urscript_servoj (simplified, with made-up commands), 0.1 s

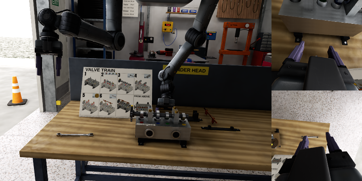R joints -5 -4 30 116 55 -101 -100, 341 -449 319, 28 3 -96, 27 -96 5, 59. L joints -27 -2 -57 41 55 18 34, 78 51 32, 77 -9 -63, -11 -99 0, 80. Torso joints 715. Base. Camera 1116 -78 495, -96 -3 -28, -5 100 4
right: servoj([-0.0854, -0.0645, 0.5207, 2.0246, 0.9568, -1.7665, -1.7380])
right: rq_move(96)
left: servoj([-0.4777, -0.0430, -0.9948, 0.7095, 0.9543, 0.3216, 0.5935])
left: rq_move(37)
set_torso([0.715])
set_base([0.000, 0.000, 0.0000])

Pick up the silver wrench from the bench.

right: servoj([-0.0574, -0.1496, 0.6193, 1.9372, 0.8402, -1.6962, -2.0118])
right: rq_move(169)
